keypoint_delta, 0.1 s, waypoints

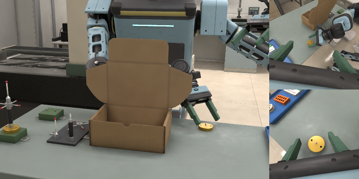R 250 416 1073, 38 65 -66, -86 -1 -51, 75. L 389 164 1166, -70 63 -34, -36 10 93, 110. Base. Camera 452, 0 28 96, 100 -1 0

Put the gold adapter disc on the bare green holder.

R498517501 L500500500 B500500500
